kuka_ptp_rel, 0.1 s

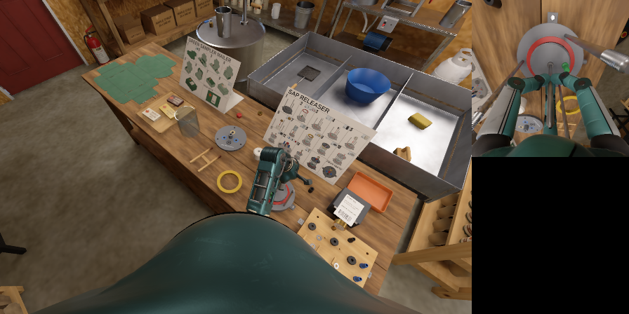R joints 17 12 100 -30 -85 -135, 451 -169 123, -1 -1 -100, -39 92 0, 1, tips 0 -9 151, 8 4 151, -8 4 151. Torso joints 781. Base. Head 1 57. Camera 97 3 862, 54 1 -84, 3 -100 0

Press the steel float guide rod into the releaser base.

PTP_REL {A1 -0.08, A2 0.00, A3 1.14, A4 0.00, A5 -0.95, A6 -0.47}
GRIP(14.0)
